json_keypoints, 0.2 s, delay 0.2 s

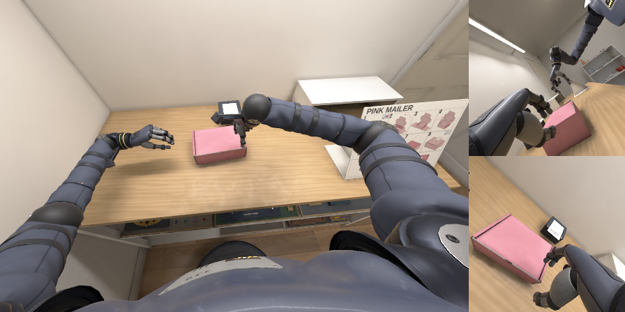R 524 -108 957, -7 0 -100, 100 2 -7, 60, tips 15 9 124, 24 85 125, 6 84 125, -10 41 66, -22 39 60. L 574 178 918, 1 -79 -62, -1 62 -79, 22, tips 15 -28 124, 23 -65 125, 6 -65 125, -10 -41 66, -21 -39 59. Base. Head -10 55. Camera 122 -13 1411, 57 -10 -81, -18 -98 0
{"right": {"points": [532.3, -108.2, 1076.7, 483.9, -109.2, 959.8, 563.9, -107.4, 954.2], "thumb": [15.4, 9.3, 124.5], "index": [24.2, 84.8, 125.3], "middle": [6.4, 84.3, 125.1], "ring": [-9.7, 40.7, 66.0], "little": [-21.6, 39.4, 59.8]}, "left": {"points": [572.7, 272.9, 991.7, 573.7, 191.3, 901.3, 574.1, 165.4, 934.4], "thumb": [15.1, -28.0, 124.2], "index": [23.3, -65.0, 125.1], "middle": [5.9, -64.9, 124.8], "ring": [-10.2, -40.7, 66.2], "little": [-21.5, -39.0, 59.3]}, "base": [0.0, 0.0, 0.000], "head": [-0.176, 0.951]}

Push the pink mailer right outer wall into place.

{"right": {"points": [548.0, -129.7, 1064.6, 510.4, -123.8, 946.4, 574.3, -123.8, 943.3], "thumb": [15.4, 19.8, 124.5], "index": [24.2, 74.3, 125.3], "middle": [6.4, 74.3, 125.1], "ring": [-9.7, 40.7, 66.1], "little": [-21.5, 39.4, 59.8]}, "left": {"points": [572.7, 272.8, 991.7, 573.7, 191.2, 901.3, 574.1, 165.3, 934.5], "thumb": [15.2, -27.8, 124.2], "index": [23.3, -65.1, 125.1], "middle": [5.8, -65.1, 124.8], "ring": [-10.3, -40.9, 66.3], "little": [-20.7, -39.1, 60.0]}}
